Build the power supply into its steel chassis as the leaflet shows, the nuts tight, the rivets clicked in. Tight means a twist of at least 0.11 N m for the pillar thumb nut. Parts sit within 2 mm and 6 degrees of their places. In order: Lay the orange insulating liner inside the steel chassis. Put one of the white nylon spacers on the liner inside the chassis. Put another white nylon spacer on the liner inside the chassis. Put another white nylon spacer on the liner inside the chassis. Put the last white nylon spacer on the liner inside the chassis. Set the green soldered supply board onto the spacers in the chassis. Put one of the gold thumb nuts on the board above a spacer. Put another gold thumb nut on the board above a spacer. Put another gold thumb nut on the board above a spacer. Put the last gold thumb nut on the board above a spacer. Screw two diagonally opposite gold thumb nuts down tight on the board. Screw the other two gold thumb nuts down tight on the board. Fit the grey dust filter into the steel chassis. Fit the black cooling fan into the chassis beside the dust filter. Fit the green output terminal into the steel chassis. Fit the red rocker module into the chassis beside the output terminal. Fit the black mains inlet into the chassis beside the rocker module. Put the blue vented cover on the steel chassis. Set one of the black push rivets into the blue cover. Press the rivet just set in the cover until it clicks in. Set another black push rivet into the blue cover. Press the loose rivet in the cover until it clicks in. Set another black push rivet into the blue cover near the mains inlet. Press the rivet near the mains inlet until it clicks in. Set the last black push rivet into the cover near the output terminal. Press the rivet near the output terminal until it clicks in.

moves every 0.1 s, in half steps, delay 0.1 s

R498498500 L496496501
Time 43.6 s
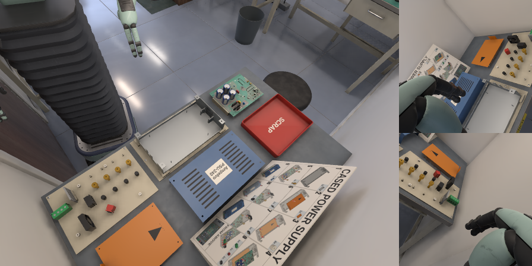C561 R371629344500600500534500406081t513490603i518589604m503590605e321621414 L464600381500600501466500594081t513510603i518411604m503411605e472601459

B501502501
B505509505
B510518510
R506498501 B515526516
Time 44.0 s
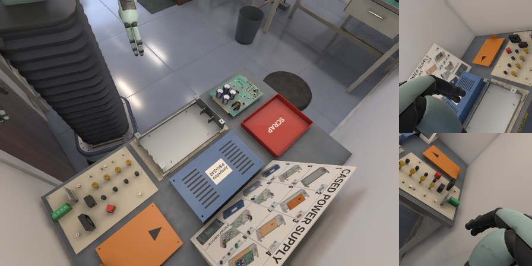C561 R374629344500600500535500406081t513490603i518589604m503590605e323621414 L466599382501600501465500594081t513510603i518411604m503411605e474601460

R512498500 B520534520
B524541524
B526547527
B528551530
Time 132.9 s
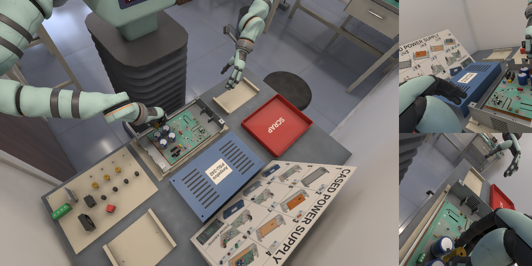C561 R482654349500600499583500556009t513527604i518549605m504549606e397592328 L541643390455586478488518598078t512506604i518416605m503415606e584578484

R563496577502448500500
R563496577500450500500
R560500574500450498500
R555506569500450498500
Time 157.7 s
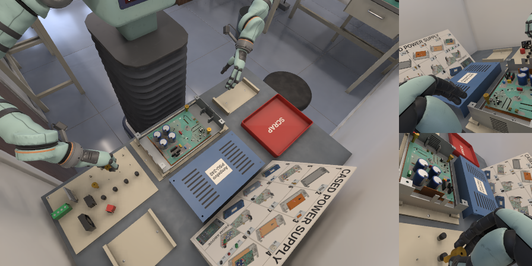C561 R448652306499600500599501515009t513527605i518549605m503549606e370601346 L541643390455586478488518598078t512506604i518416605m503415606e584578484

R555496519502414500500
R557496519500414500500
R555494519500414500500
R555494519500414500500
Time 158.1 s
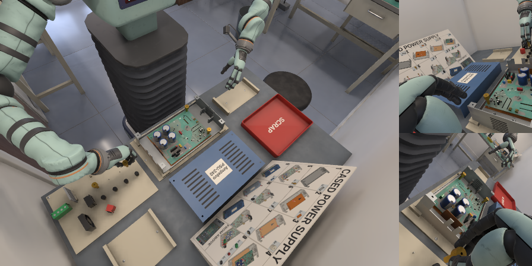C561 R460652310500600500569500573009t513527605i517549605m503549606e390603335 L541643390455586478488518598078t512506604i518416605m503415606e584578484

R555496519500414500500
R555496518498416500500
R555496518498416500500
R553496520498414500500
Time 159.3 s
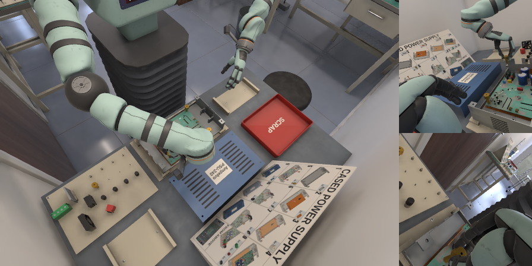C561 R491660319500600500423500564009t513527605i517549605m503549606e447597332 L542643391454586478488518598078t512506604i518416605m503415606e584578484

R498546500
R498526500
hold
Rt500509497i500494498
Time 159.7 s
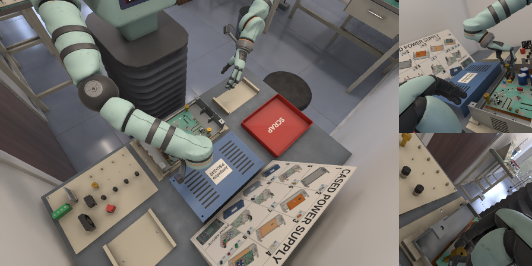C561 R491667319500600500423500564009t513527605i517549605m503549606e449601336 L542643390454586478488518598078t512506604i518416605m503415606e584578484

Rt500508497i500496498m500496498
hold
Rt500508498
R496496501i500496499
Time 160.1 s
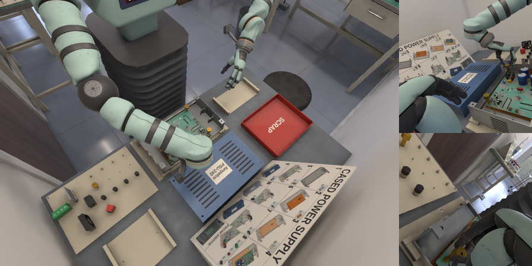C561 R491667319500600500423500564009t513527604i518549605m503548606e449601335 L541643390454586478488518598078t512506604i518416605m503415606e584578484

hold
R496496501
hold
hold
R496500501504500499500
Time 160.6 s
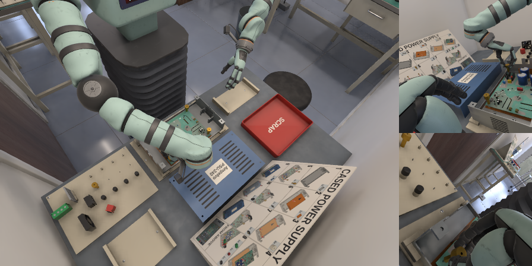C561 R491667319500600500423500564009t513527605i518549605m503548606e449601335 L542643390454586478488518598078t512506604i518416605m503415606e584578484

R496502501506500499500
R498504500
R498504500
R498502502
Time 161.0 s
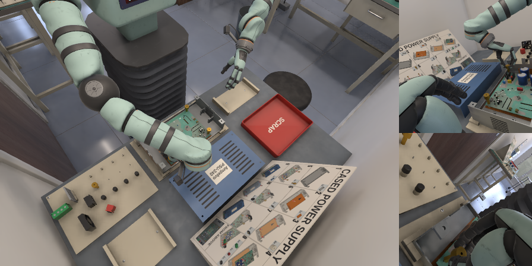C561 R491668319500600503423499564009t513527605i518549605m503548606e450602336 L542643390454586478488518598078t512506604i518416605m503415606e584578484

hold
hold
R496498501500504500500
R496500503500514500500
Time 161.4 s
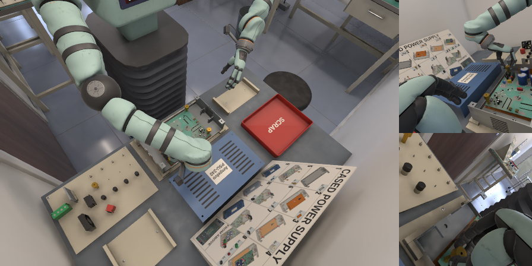C561 R491668319500600503423499564009t513527605i518549605m503548606e450602336 L541643390454586478488518598078t512506604i518416605m503415606e584578484

R496500503500552500500
R495500503500594500500
R495500503500610500500t500510497i499495498
R495498503502614500500t501511496i499495498
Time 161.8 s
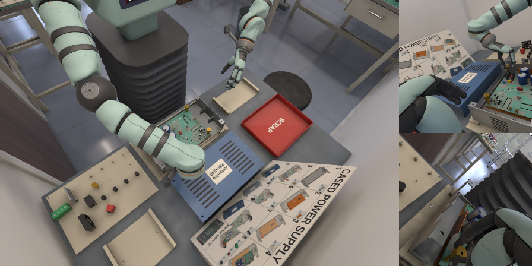C561 R491669319501600501464499593009t512527605i518549605m503548605e441603333 L542643390454586478488518598078t512506604i518416605m503415606e584578484

R497498505502614498500t502512496i499494498m501496498
R497500505500614498500
R497498505500614500500
R498498502502614500500e393510507
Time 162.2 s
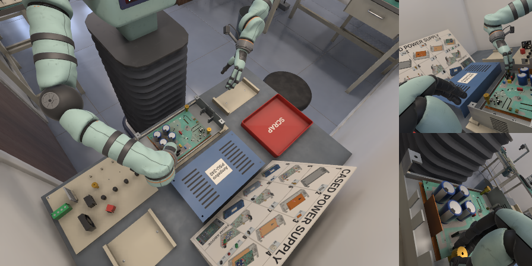C561 R491669319502600500537499593008t511527604i518548605m503548606e423607331 L541643390454586478488518598078t512506604i518416605m503415606e584578484

R498500502502614498500
R498500502500614498500
R498500502500612498500
R499500504500608498500e458524527
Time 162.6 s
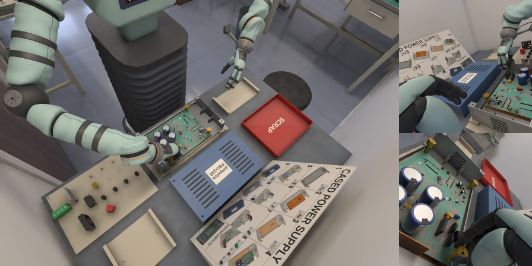C561 R491669320500600498595500532008t511528604i518549605m503549606e403608333 L541643391454586478488518598078t512506604i518416605m503415606e584578484

R499500506500608498500t503510498m500494498
R500498502499608496500
R500496500497574496500
hold
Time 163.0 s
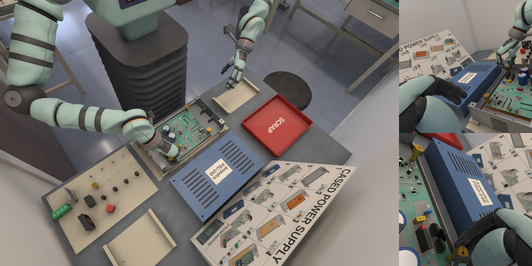C561 R491669320500600498585499447008t512528604i518549605m503549606e398619343 L541643390454586478488518598078t512506604i518416605m503415606e584578484

hold
R498498502500502500500t503508497i499494498
Rt503507498i499495498m501495498
hold
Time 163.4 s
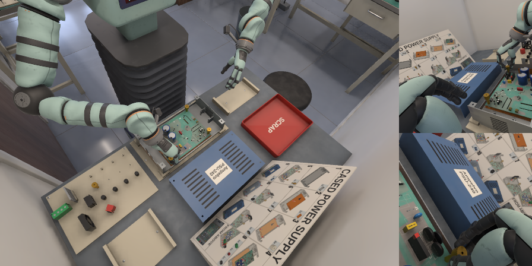C561 R491669320500600498581499442008t512528604i518549605m503549606e399620343 L541643390454586478488518598078t512506604i518416605m503415606e584578484

Rt502506498i500496498m500496498
R498498502500498500500t500502499i500498499m500498499
Rt499500500i500500501m499500500
R498498502500498500500t500499500i500501500m500501500
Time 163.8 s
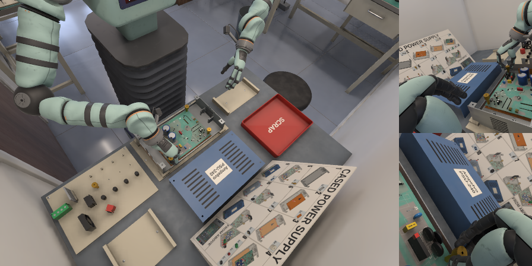C561 R491669320500600498582499442009t513527604i518550605m503549606e399620343 L541643390454586478488518598078t512506604i518416605m503415606e584578484

Rt500498500i500502500m500502500
R498498502500498500500t500497500i500502500m500503500
R498494502t500495500i500505500m500506500
R496466501t500493500i500508500m501511499
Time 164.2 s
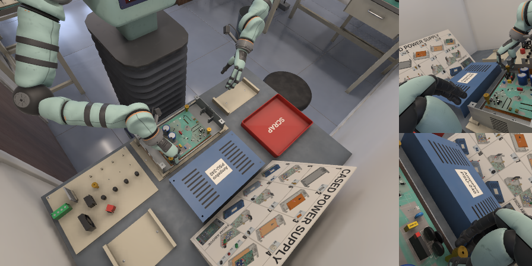C561 R491669320500600498582499443013t512526604i518552605m503551606e398620343 L541643390454586478488518598078t512506604i518416605m503415606e584578484

R491436498t501495500m501509499
R463440487500496500500i500504500m501504499
R432462475500492500500
R414482468502490500500m500498500
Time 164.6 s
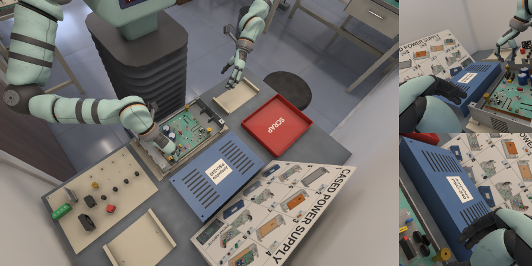C561 R488659318500600497583499445028t513520604i518559605m503561605e394614340 L542643390454586478488518598078t512506604i518416605m503415606e584578484

R405492466502488500500
R405496466502488500500
R407498466502490500500
R407498466500490502500
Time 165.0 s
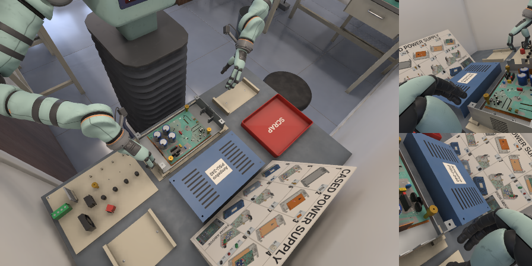C561 R465657310501600499588499453027t513519604i518559605m503559605e373597342 L541643390454586478488518598078t512506604i518416605m503415606e584578484

R407498466500490502500
R407498466502490502500
R405498466502490500500
R410500467500490500500e473464518
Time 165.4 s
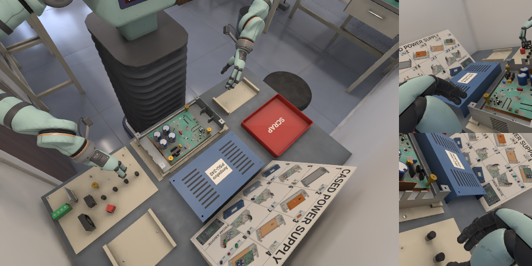C561 R447657304500600500591500459027t513519604i518559605m503559605e366585344 L541643390454586478488518598078t512506604i518416605m503415606e584578484

R416506470500490502500
R445520482
R478532494
R496526501500498500500
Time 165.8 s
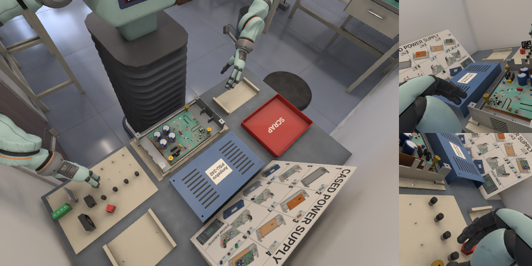C561 R430661297500600500593500464027t513519604i518559605m503559605e361583348 L541643390455586478488518598078t512506604i518416605m503415606e584578484

hold
hold
hold
hold
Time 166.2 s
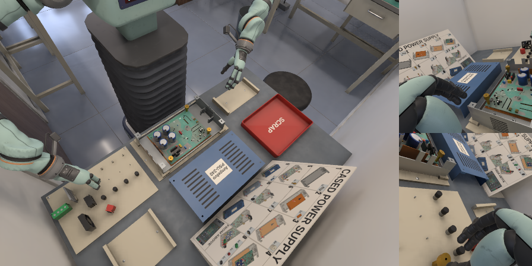C561 R430663297500600500594500465027t513519604i518559605m503559605e361585348 L541643390454586478488518598078t512506604i518416605m503415606e584578484

hold
R501496504
hold
hold
R502518502
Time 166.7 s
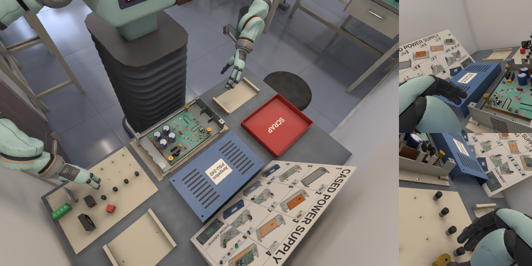C561 R430663297500600500594500465027t513519604i518559605m503559605e361585348 L541643390454586478488518598078t512506604i518416605m503415606e584578484

R502536502
R500536500
R500530500498500500500
R500516502
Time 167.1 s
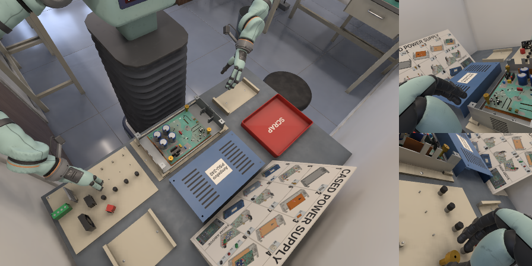C561 R430670297500600500594500465027t513519604i518559605m503559605e363592348 L541643390454586478488518598078t512506604i518416605m503415606e584578484

hold
hold
Rt500503500i500497500m500497500
Rt500505500i500494500m500495500
hold
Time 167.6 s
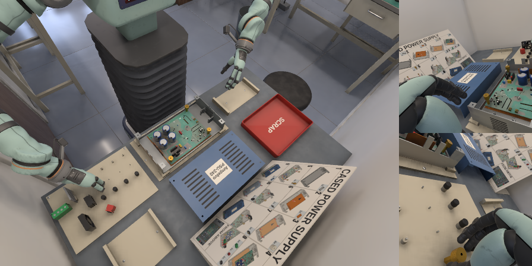C561 R430672297500600500594500465026t513520604i518559605m503559605e363592348 L541643390454586478488518598078t512506604i518416605m503415606e584578484

Rt500504500i500494500m500495500
Rt500504500i500494500m500495500
Rt500504500i500494500m500495500
Rt500504500i499494500m500495500
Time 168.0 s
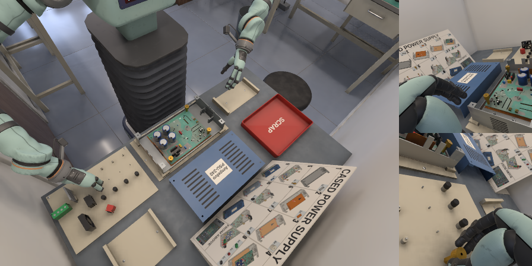C561 R430672297500600500594500465015t513525604i518552606m503553605e363592348 L541643390454586478488518598078t512506604i518416605m503415606e584578484

Rt500499500i499493500m500495500
Rt500504499i499497499m500499500
Rt500509497i500496497m500499498
Rt501514495i500495496m500499498
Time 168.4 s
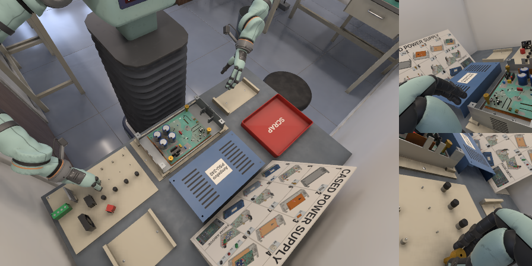C561 R431672297500600500594500465011t513525605i517547606m503549606e363592348 L541643390454586478488518598078t512506604i518416605m503415606e584578484

Rt501513496
Rt501511497i499493498m500496499
Rt501509498
hold
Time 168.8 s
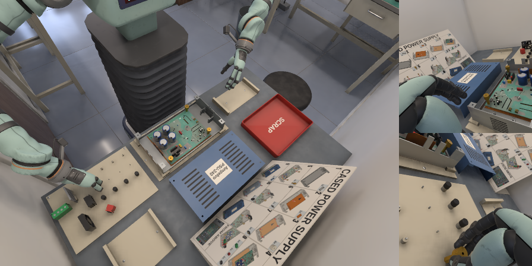C561 R430672297500600500594500465009t513528604i518548605m503551605e363592348 L541643390454586478488518598078t512506604i518416605m503415606e584578484

hold
hold
hold
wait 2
R500492502
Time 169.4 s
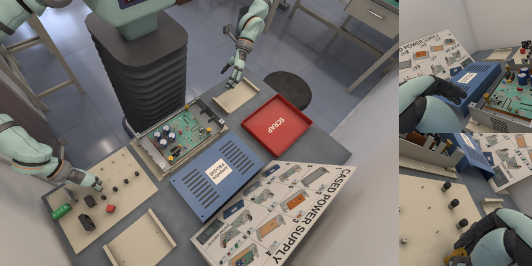C561 R430672297500600500594500465009t513527604i517548606m503550605e363592348 L541643390454586478488518598078t512506604i518416605m503415606e584578484

R500466502
R498438502
R501426506
R506428509500496500500
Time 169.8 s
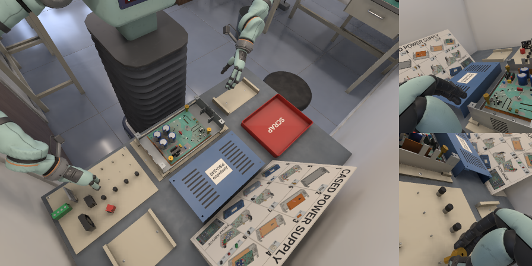C561 R430663297500600499594500465009t513527604i517548606m503550605e361583348 L541643390454586478488518598078t512506604i518416605m503415606e584578484

R514442520500476500500
R525456534500452500500
R534474546502432500500
R542488555502420500500
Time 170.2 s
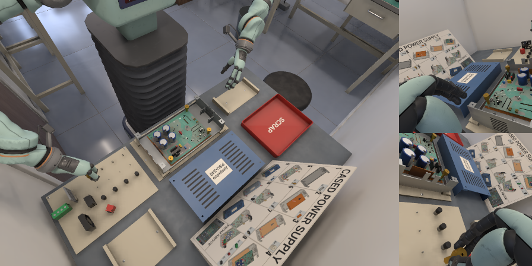C561 R434653301500600499599500483009t513527604i517548606m503550605e361579347 L541643390454586478488518598078t512506604i518416605m503415606e584578484

R545494560500414500500
R547496562500412500500t500511497
R547498562502412500500
R547498562502414500500
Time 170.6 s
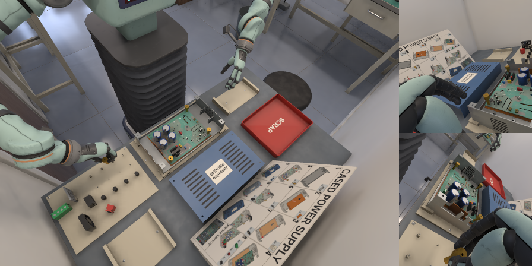C561 R444652315500600499585500552009t513527604i517548606m503550605e371591341 L541643390455586478488518598078t512506604i518416605m503415606e584578484

R548498564500414500500
R547498562500412500500
R547496562500414500500
R547496562500414500500
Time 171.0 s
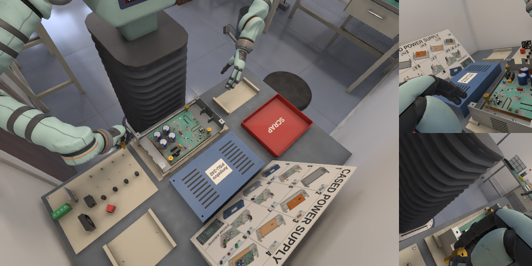C561 R455652328501600500535500594009t512527604i517548606m503550605e387597334 L541643390455586478488518598078t512506604i518416605m503415606e584578484

R545496562500414502500
R544498558500418502500
R539510551500426500500
R529522541500438500500
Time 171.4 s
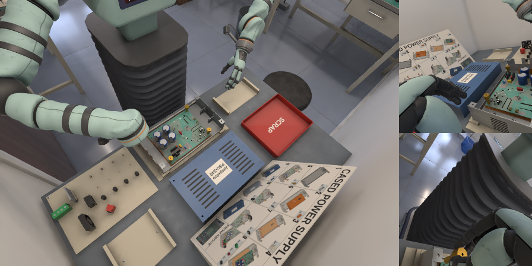C561 R465652341500600500472500596009t512527604i517548606m503550605e406600329 L541643390454586478488518598078t512506604i518416605m503415606e584578484

R518536527500464500500
R507548513500488500500
R499550504
R496544503
